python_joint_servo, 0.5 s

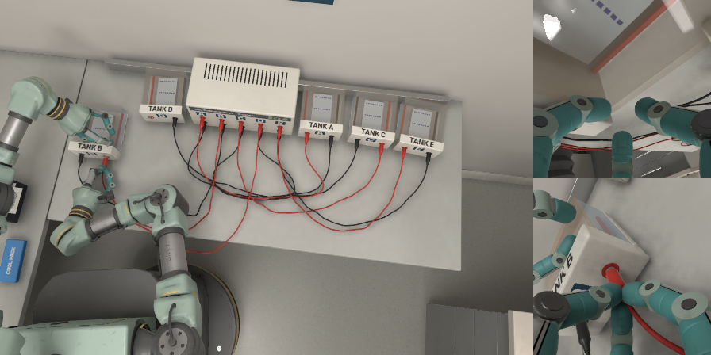R joints 68 -5 -103 101 68 -150 -9, 524 73 47, 90 -16 -41, -40 7 -91, 3, tips 0 -8 145, 7 4 145, -10 6 145. L joints 79 11 -63 40 136 -116 -138, 613 47 90, -22 -51 -83, 91 -41 1, 24, tips 0 20 146, 17 -9 146, -18 -10 147. Torso joints 305. Base. Camera 168 -408 1242, 25 -1 -97, -5 -100 0
right.servo_j([1.192, -0.081, -1.804, 1.759, 1.187, -2.616, -0.156])
right.gripper.move(0.003)
right.move_thumb(0.000, -0.008, 0.145)
right.move_index(0.007, 0.004, 0.145)
right.move_middle(-0.010, 0.006, 0.145)
left.servo_j([1.371, 0.189, -1.102, 0.698, 2.381, -2.029, -2.400])
left.gripper.move(0.024)
left.move_thumb(0.000, 0.020, 0.146)
left.move_index(0.017, -0.009, 0.146)
left.move_middle(-0.018, -0.010, 0.147)
torso.move(0.305)
base.move(0.000, 0.000, 0.000)

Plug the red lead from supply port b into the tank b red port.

right.servo_j([1.249, -0.069, -1.842, 1.729, 1.139, -2.478, -0.220])
right.gripper.move(0.000)
right.move_thumb(0.000, -0.010, 0.146)
right.move_index(0.007, 0.003, 0.145)
right.move_middle(-0.008, 0.004, 0.145)
left.servo_j([1.351, 0.191, -1.103, 0.697, 2.370, -2.020, -2.412])
left.gripper.move(0.047)
left.move_thumb(0.000, 0.021, 0.147)
left.move_index(0.047, -0.025, 0.152)
left.move_middle(-0.017, -0.010, 0.146)
